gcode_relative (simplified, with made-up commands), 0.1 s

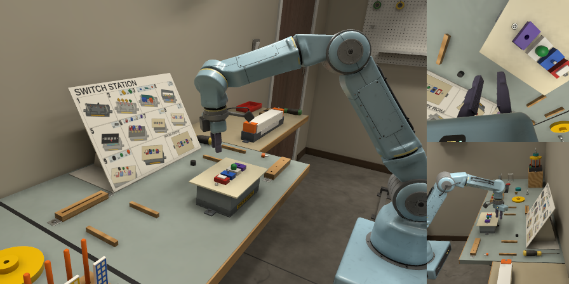R 554 181 114, -7 -11 -99, -76 64 -2, 26. Camera 125 903 437, 49 -80 -34, -84 -54 5

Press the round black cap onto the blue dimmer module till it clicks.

G91 G1 X20.9 Y-10.0 Z-7.5 A0.8 B-0.8 C-3.6 S26.3
